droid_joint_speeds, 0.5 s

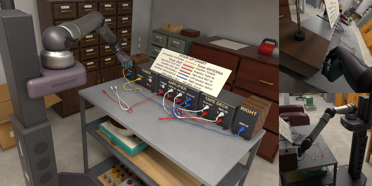R joints -29 85 10 35 130 -78 -35, 679 235 96, 24 0 -97, 0 -100 0, 0, tips 17 35 106, 19 55 108, 6 44 63, -10 41 57, -22 41 51. Torso joints 820. Base. Camera -349 -902 697, 64 62 -46, 72 -69 6

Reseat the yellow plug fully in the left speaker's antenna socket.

[0.00, 0.10, 0.01, -0.23, 0.00, -0.07, -0.11, 1.00, 0.001, 0.002, -0.002, 0.001, -0.002, -0.002, 0.000, 0.000, 0.000, 0.002, 0.003, -0.001, 0.000, 0.000, 0.000, 0.000, -0.001, 0.000, 0.000]
